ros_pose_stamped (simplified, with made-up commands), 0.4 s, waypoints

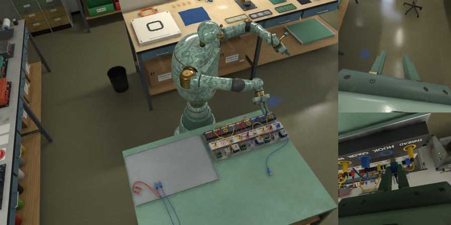R 554 -60 91, 57 -57 -60, 71 71 0, 14. L 550 426 261, 56 45 -69, 61 -79 -2, 40. Base. Camera 662 -1403 1640, -36 53 -77, 88 47 -9
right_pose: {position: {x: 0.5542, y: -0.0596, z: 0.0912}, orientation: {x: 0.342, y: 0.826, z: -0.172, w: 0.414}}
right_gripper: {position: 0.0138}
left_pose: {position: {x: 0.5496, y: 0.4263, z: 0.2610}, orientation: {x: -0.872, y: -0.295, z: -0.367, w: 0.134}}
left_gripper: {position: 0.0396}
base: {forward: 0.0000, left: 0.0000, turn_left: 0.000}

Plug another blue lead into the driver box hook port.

right_pose: {position: {x: 0.5511, y: -0.0650, z: 0.0874}, orientation: {x: 0.344, y: 0.825, z: -0.173, w: 0.414}}
right_gripper: {position: 0.0004}
left_pose: {position: {x: 0.5497, y: 0.4262, z: 0.2609}, orientation: {x: -0.872, y: -0.295, z: -0.367, w: 0.134}}
base: {forward: 0.0002, left: 0.0001, turn_left: 0.000}
